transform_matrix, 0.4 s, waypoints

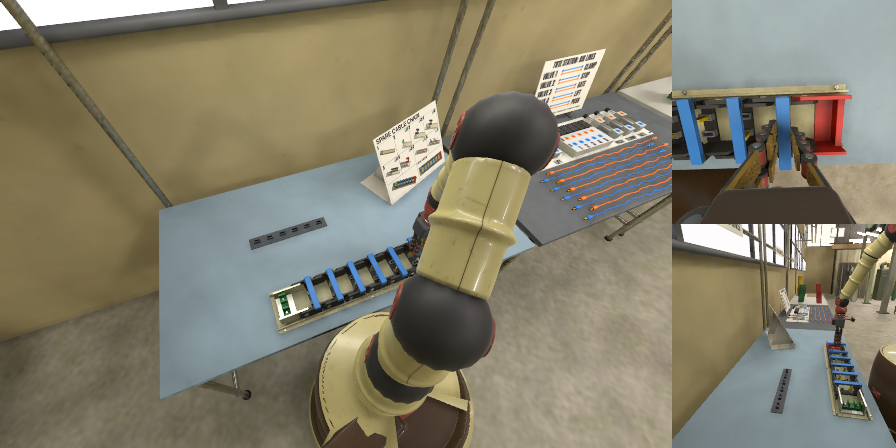R 258 -380 909, 0 0 -100, -24 -97 0, 19. Base. Camera 33 144 1732, 48 -35 -81, -59 -81 0
matrix: 0.970 -0.243 0.002 0.258 -0.243 -0.970 0.002 -0.380 0.001 -0.002 -1.000 0.909; gripper: 0.019
base: 0.000 0.000 0.000

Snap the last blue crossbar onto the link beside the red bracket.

matrix: 0.968 -0.252 -0.006 0.260 -0.252 -0.968 0.008 -0.381 -0.008 -0.006 -1.000 0.905; gripper: 0.010
